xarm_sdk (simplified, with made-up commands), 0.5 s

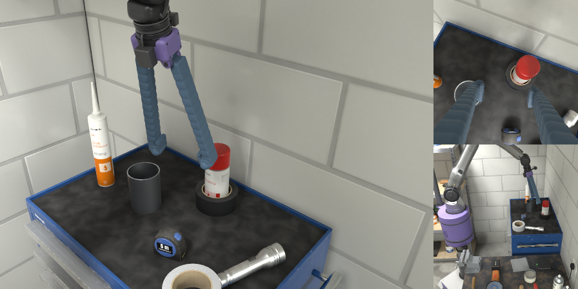R 631 -484 196, 24 -14 -96, -50 -86 1, 110. Camera -143 -500 650, 87 -7 -49, -7 -100 2
arm.set_servo_cartesian([630.5, -484.3, 195.7, 179.6, -16.1, -30.1])
arm.set_gripper_position(491)

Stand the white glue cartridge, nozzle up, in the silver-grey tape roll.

arm.set_servo_cartesian([652.9, -373.4, 243.7, 179.8, -15.2, -30.0])
